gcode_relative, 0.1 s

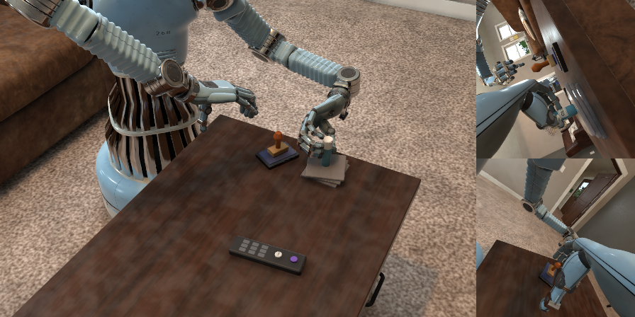R 397 150 160, 0 0 -100, -33 94 0, 106, tips 16 28 126, 25 150 128, 7 151 127, -11 152 123, -28 153 105. L 484 393 69, 96 11 -27, -11 99 0, 21, tips 16 -69 127, 25 -106 128, 6 -107 127, -11 -107 122, -28 -102 106. Camera 1437 -63 926, -74 17 -65, 25 97 -3

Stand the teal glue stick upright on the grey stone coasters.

T1 G91 G1 X0.0 Y0.0 Z0.0 A0.0 B0.0 C0.0 S106.4
T2 G91 G1 X0.0 Y0.0 Z0.0 A0.0 B0.0 C0.0 S27.0
T2 M100 (thumb) -0.1 2.8 -0.9
T2 M100 (index) 0.2 -2.6 0.3
T2 M100 (middle) 0.0 -2.5 0.1
T2 M100 (ring) 0.0 -2.1 0.0
T2 M100 (little) 0.2 -2.2 0.0
